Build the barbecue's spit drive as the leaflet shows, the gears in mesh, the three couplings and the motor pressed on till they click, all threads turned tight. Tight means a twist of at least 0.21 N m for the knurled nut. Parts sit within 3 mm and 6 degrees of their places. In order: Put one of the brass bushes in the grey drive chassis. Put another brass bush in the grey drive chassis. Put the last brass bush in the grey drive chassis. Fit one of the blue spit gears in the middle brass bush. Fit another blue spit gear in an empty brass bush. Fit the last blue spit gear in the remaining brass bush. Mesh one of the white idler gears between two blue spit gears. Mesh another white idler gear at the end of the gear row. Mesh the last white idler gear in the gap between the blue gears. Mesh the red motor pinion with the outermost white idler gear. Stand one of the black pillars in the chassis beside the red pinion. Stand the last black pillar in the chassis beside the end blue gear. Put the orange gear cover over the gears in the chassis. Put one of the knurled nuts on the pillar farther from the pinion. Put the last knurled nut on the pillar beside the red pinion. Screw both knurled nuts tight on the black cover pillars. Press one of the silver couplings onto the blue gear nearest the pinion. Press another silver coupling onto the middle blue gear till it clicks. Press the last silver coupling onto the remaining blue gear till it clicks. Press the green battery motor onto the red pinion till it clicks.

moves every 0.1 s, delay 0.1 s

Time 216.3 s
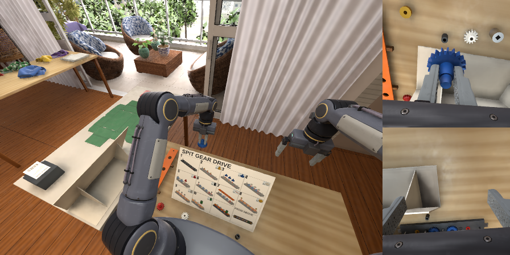C544 R603620330500600500594500465110e591540256 L519648374494598481596500472019e478557330

L508457465e488475477
L507459462e487477476
L504463459
L503466454
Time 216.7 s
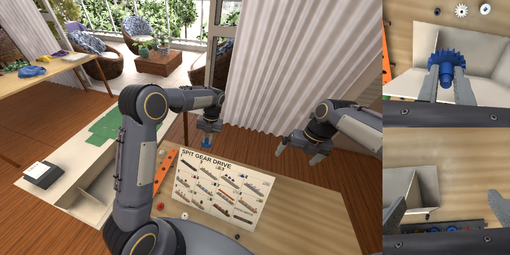C544 R603620330500600500594500465110e591540256 L522632359494598481596501472019e473546319

L500473450
L496481448
L492490446
L489500447
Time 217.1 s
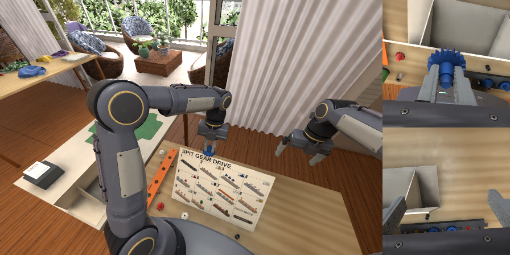C544 R603620331500600500594500465110e591540256 L521623338494598481596501472019e465538306

L486512449
L483522452
L483532461
L485540468
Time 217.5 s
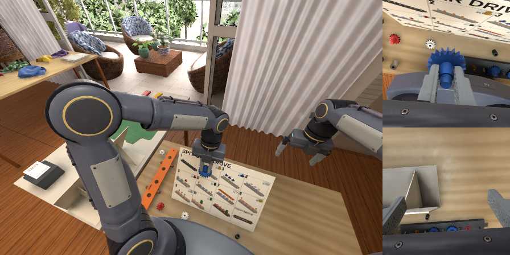C544 R603620331500600500594500465110e591540256 L515632319494598481596501472019e458535299

L488547475
L490549482
L493547488
L496540493500500499500
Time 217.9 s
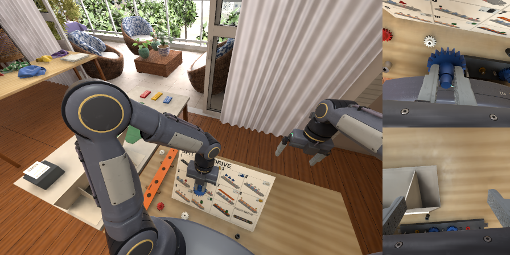C544 R603620331500600500594500465110e591540256 L511652311494598480596501472019e465537304

L498531496
L498522498
L499512499
hold
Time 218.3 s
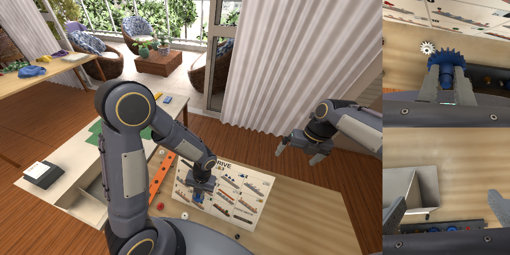C544 R603620331500600500594500465110e591540256 L510662310494598480596500472019e471540310

hold
hold
B497498500
B488493500
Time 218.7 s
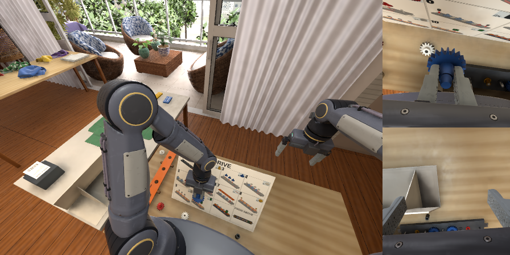C545 R603620330500600500594500465110e591540255 L510662310494598480596500472019e471540309

B475486500
B462479500
B453474500
B448470500
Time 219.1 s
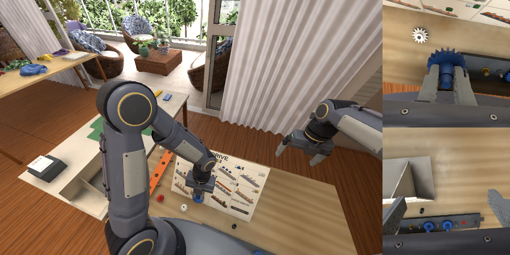C545 R603620330500600500594500465110e591539255 L510662309494598480596500472019e471540309

B447470500
B450472500
B457476500
B467481500
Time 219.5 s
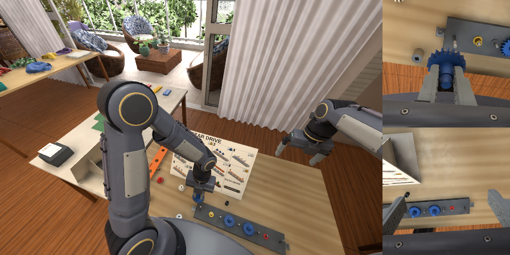C544 R603620331500600500594500465110e591540257 L510662311494598480596500472019e471540310

B481489500
hold
hold
hold
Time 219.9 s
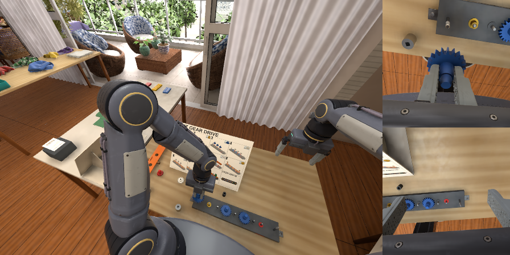C544 R603620331500600500594500465110e591540256 L510662310494598480596500472019e471540310

hold
hold
L503505499500501499500
L508512500499502498500
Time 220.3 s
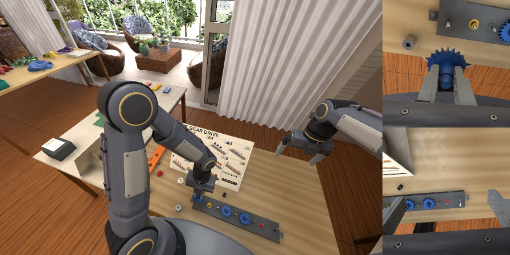C544 R603620331500600500594500465110e591540256 L511663310495598480596499471019e472541311

L514519501499503496500
L517523501499503495500
L520529501499504495500
L521533500498505494500
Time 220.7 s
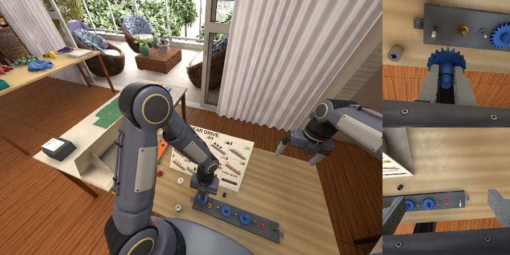C544 R603620331500600500594500465110e591540256 L518673311499598478594493467019e481547318

L519532500498505494500
L514528500499504495500
L509521500499503496500
L504515499499502497500
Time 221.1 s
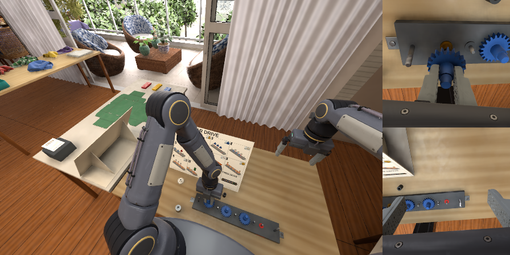C544 R603620330500600500594500465110e591540256 L524685311504597476591486461019e489557327

L501507500
L499502499
hold
hold
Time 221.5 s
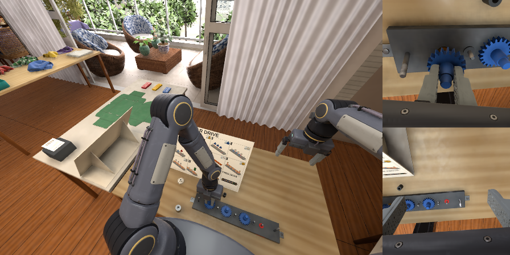C544 R603620330500600500594500465110e591540256 L525687311506597475591485461019e489559328

L498504501
L497508502
L498507501
L501504499
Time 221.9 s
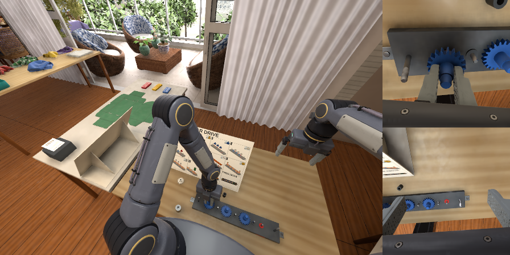C544 R603620330500600500594500465110e591540256 L524690312505597475591485461019e490561329

L503502498
L504502497501500500500
L503502498502500503500
L503502498503500506500
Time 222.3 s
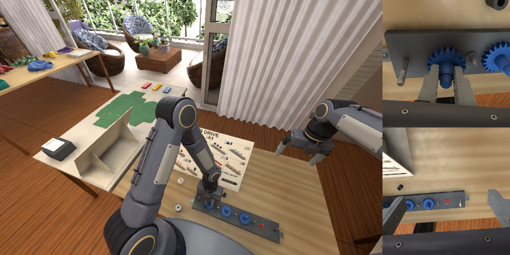C544 R603620330500600500594500465110e591540256 L525691311503597477591488460019e494561328

L501502499503500508500
L500502499504500508500
L499503500503500506500
L499504500
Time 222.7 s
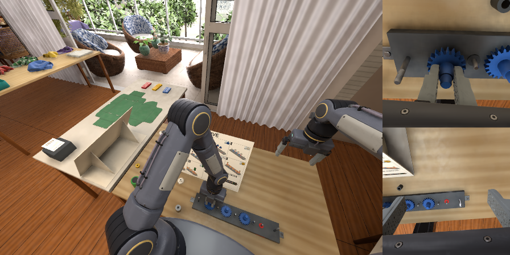C544 R603620331500600500594500465110e591540256 L525692311492598482592500460019e503561322

L499504499
L499503499
hold
hold
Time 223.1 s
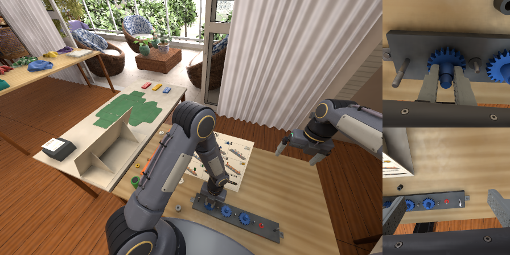C544 R603620331500600500594500465110e591540256 L525693311492598482592500460019e504562322

hold
L499500500500500500510
hold
hold
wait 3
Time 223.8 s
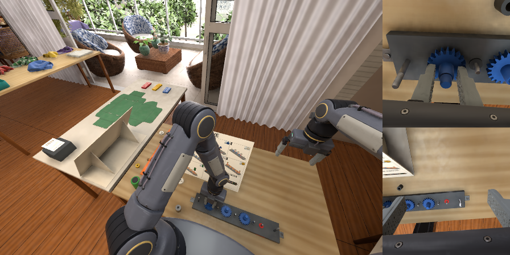C544 R603620331500600500594500465110e591540256 L525694311492598482592500460029e504562322

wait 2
L499490499
L499481499
L498474500501499500500
L494474502501498500500
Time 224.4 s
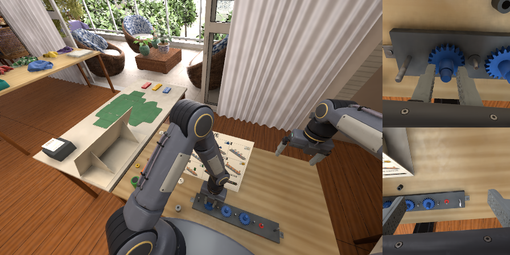C544 R603620330500600500594500465110e591540256 L525689311492598482592500460029e500557320

L484476508502497499500
L473480514503495498509
L463484521505493498500
L456487526505492499500
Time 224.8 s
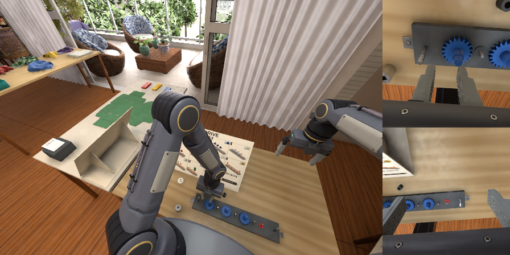C544 R603620331500600500594500465110e591540256 L518679316494599485594500466029e488549317

L454491530505492499500
L455494531506492499500
L456495533506492499500
L456496535506492499500
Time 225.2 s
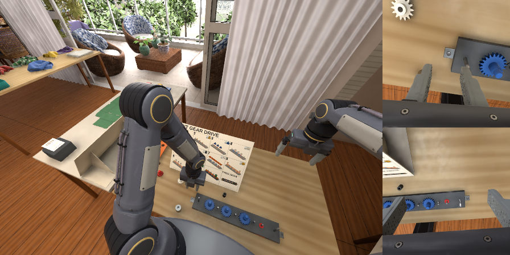C544 R603620331500600500594500465110e591540256 L499676328498600492597500477038e473545317

L457498538506492499500
L458499539506492499500
L461500541506492499500
L464500542506492500500
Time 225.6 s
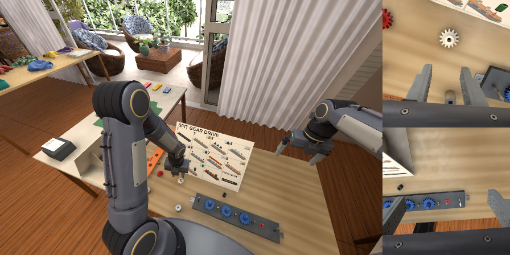C544 R603620331500600500594500465110e591540256 L482675344500600500599500488038e461545319

L466501543506492500500
L467502545507492500500
L469503546507492500500
L471503548506492501500
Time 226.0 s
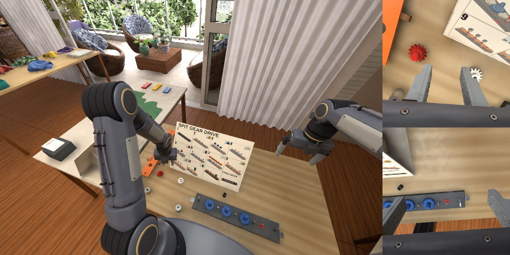C544 R603620331500600500594500465110e591540256 L468676363500600509600500500038e454549323

L473503550506492501500
L476504551506492501500
L479504551506492501500e492521519
L480505552507492501500e494523520
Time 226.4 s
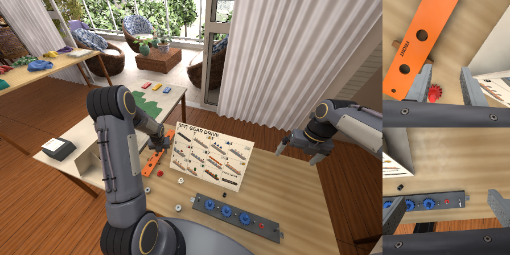C544 R603620330500600500594500465110e591540256 L457678384498599516599500512038e451557331

L482506552507492501500e499525521
L485507553506492501500
L487507554506492501500
L489508553507492501500
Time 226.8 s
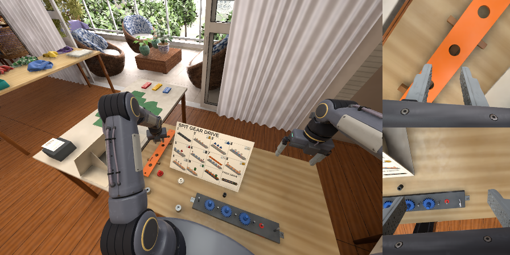C544 R603620330500600500594500465110e591540256 L450681406494597524597500523038e451568340

L491509553507492502500
L494510551506493502500
L496512547505493502500
L497513539505494502500
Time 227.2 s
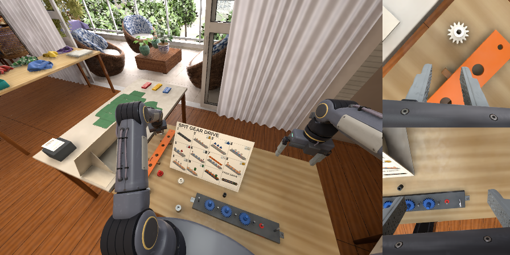C544 R603620330500600500594500465110e591540255 L446685429489595531594500534038e454585348

L499513528504495501500
L500512517503497501500
L500507507
L500502501
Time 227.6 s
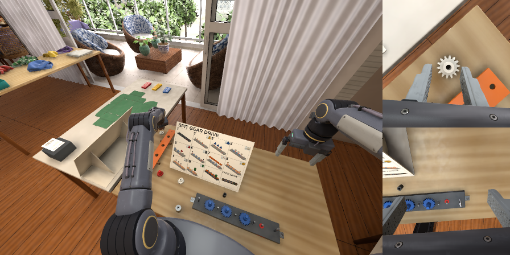C545 R603620330500600500594500465110e591540255 L445691439485593534592500540038e456596352

L500499499501500500500
hold
hold
hold
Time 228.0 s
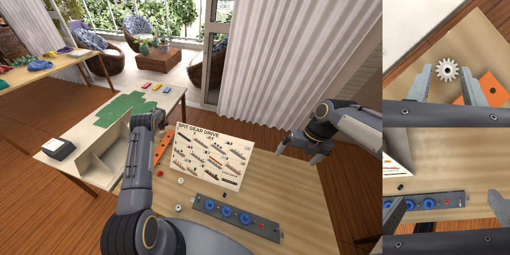C545 R603620330500600500594500465110e591540255 L445691440485593535592500540038e456596352

hold
L500498499
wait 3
L502505500
L503510500
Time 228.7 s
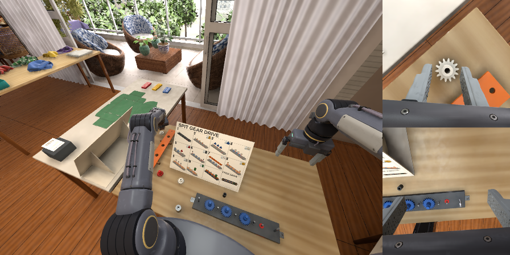C545 R603620330500600500594500465110e591540255 L445691440485593535592500540038e457597352

L502514500
L501512500
L500509499
L500505499
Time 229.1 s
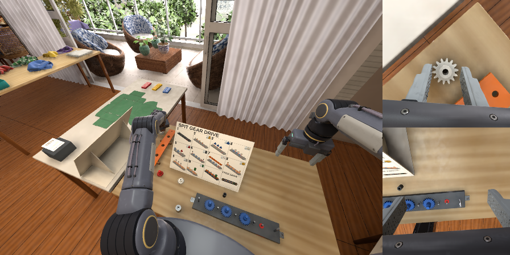C545 R603620330500600500594500465110e591540255 L446697440485593534592500540038e457601353

L500502499
hold
hold
L500499498500500500462
hold
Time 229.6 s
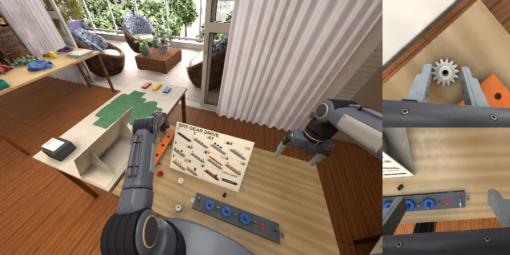C545 R603620330500600500594500465110e591540255 L446698440485593535592500540038e457602353

hold
hold
hold
hold
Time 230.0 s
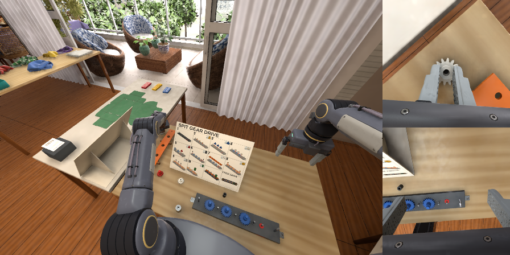C545 R603620330500600500594500465110e591540255 L446698440485593535592500540017e457602353

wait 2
L500490499
L500480498500499500500
L501469492500497500500
L502464484500496500500
L503461475500496500500
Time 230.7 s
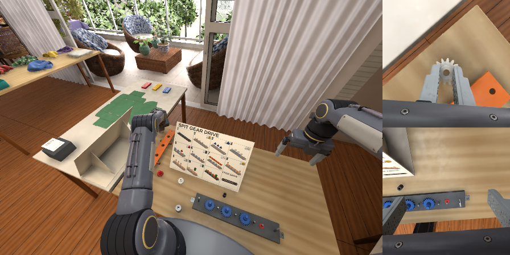C545 R603620330500600500594500465110e591540255 L446689438484593534591500542017e458590350

L504462465500495500500
L506466457500494500500
L507469453499494500500
L509473451499494500500
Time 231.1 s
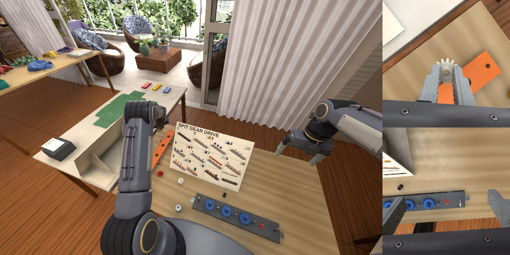C545 R603620330500600500594500465110e591540255 L448674423482592534587499548017e462568340

L510477451499494500500
L513480449500494501500
L514482449500494501500
L516484449499494500500
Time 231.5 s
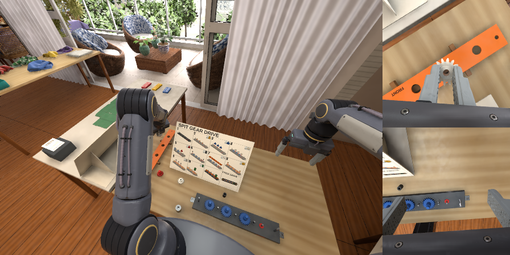C544 R603620330500600500594500465110e591540256 L453665403479592532583500556017e469553328

L518485449499494500500
L520487450499494500500
L522489450500495500500
L524491450500495501500
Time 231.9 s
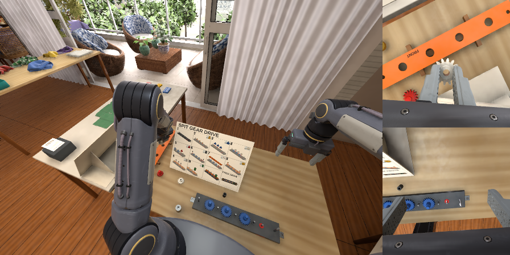C544 R603620330500600500594500465110e591540256 L461659382477593530578500562017e476543313

L526492452500494501500
L528493452499494500500
L530494454499494500500e518491467
L531496455500494500500e519493467
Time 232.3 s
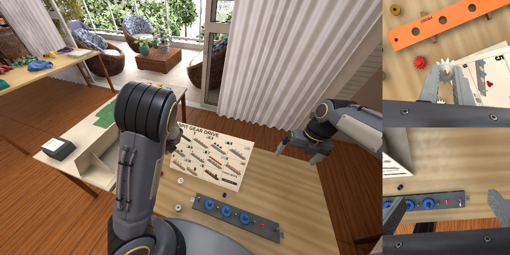C544 R603620331500600500594500465110e591540256 L472656362474593528573500568017e485538298

L532498457500494500500e520496468
L535500457500495500500e521499469
L537501458499495500500e520501470
L537503461499494500500e520504473
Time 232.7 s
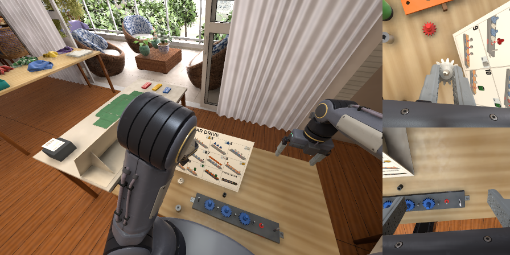C544 R603620331500600500594500465110e591540256 L486656345472592526567500574017e494537285

L539505462500494500500e521506474
L541507464500495500500e522508476
L543509465500495499500
L543512467499494499500
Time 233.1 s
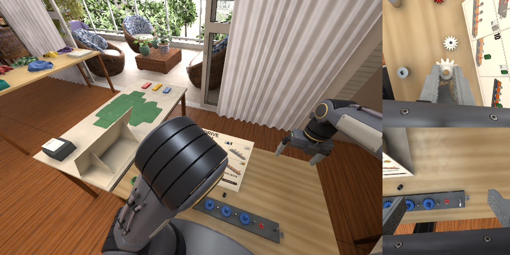C544 R603620331500600500594500465110e591540256 L503658329469592524561500579017e503540273

L542514469499494500500
L542518471499495500500
L541522474500495499500
L539528477500494499500
